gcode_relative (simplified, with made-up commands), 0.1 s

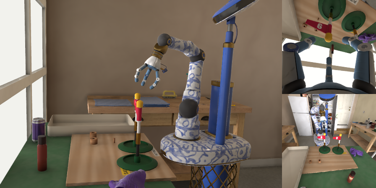R 351 11 362, 42 1 -91, 28 95 14, 80, tips 0 -48 146, 41 24 147, -41 24 146. Base. Camera 905 1341 521, -37 -92 -15, -93 37 4

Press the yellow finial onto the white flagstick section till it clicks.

G91 G1 X-8.8 Y-0.1 Z5.5 A0.0 B-3.9 C0.0 S81.9
